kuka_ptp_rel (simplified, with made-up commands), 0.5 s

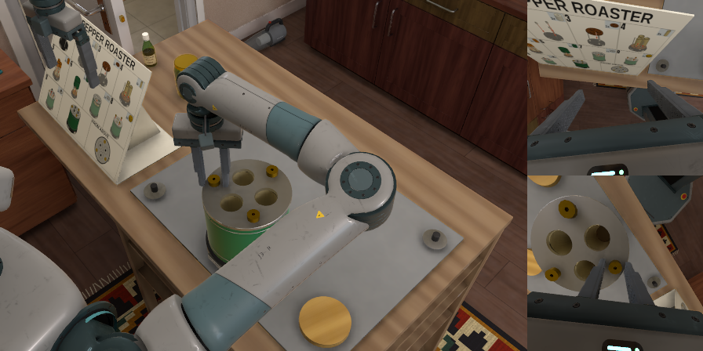R joints 109 27 -87 112 -70 94 -123, 503 -70 216, 0 0 -100, -48 88 0, 38. L joints -28 136 37 101 128 -83 34, 542 360 298, 0 0 -100, 0 -100 0, 128. Torso joints 653. Base. Camera -57 -558 1056, 56 36 -75, 54 -84 -1

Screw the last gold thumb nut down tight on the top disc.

R: PTP_REL {A1 0.02, A2 0.01, A3 -0.04, A4 -0.16, A5 0.04, A6 0.07, A7 -0.36}
R: GRIP(20.5)
